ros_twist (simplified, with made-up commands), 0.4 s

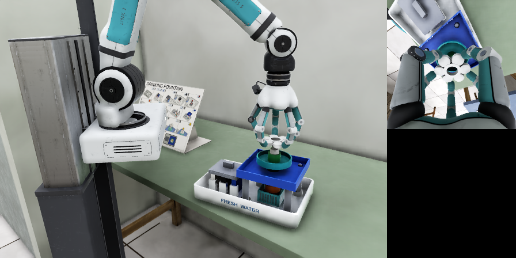R 482 -64 204, 0 0 -100, 83 -56 0, 71, tips 0 -43 147, 42 -13 146, 26 35 147, -27 35 146, -42 -14 146. Base. Camera 253 -804 506, 1 94 -34, 100 -2 -4

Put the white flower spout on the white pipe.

twist: {linear: {x: -0.002, y: 0.003, z: -0.027}, angular: {x: 0.00, y: -0.01, z: 0.00}}
gripper: {position: 0.056}
thumb: {thumb_x: 0.000, thumb_y: 0.000, thumb_z: 0.000}
index: {index_x: 0.000, index_y: 0.000, index_z: 0.000}
middle: {middle_x: 0.000, middle_y: 0.000, middle_z: 0.000}
ring: {ring_x: 0.000, ring_y: 0.000, ring_z: 0.000}
little: {little_x: 0.000, little_y: 0.000, little_z: 0.000}
cmd_vel: {linear: {x: 0.000, y: 0.000}, angular: {z: 0.000}}
